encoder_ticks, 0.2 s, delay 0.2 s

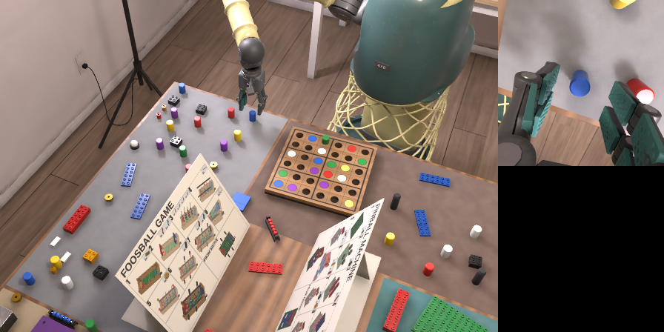R joints 141 57 36 126 -73 -68 38, 584 -301 73, 0 1 -100, 26 -97 -1, 56. Torso joints 443. Base. Camera 1732 515 1373, -53 -38 -76, -58 81 -1
3650,2694,2454,3480,1214,1270,2481,56,443,0,0,2048

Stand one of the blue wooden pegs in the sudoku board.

3619,2692,2447,3484,1183,1296,2496,42,442,0,0,2048
